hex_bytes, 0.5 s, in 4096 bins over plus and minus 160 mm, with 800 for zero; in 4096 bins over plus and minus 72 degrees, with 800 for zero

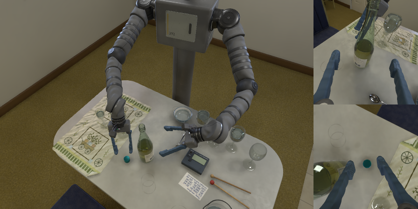R -204 943 513, 3 92 -40, -100 0 -7, 56. L 4 870 518, -85 51 15, 17 -1 98, 124. Camera 1061, -3 76 65, 100 4 0

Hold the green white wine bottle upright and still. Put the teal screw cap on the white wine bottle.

78E7F291C8008008088C675E7D690B7FE7F380C000
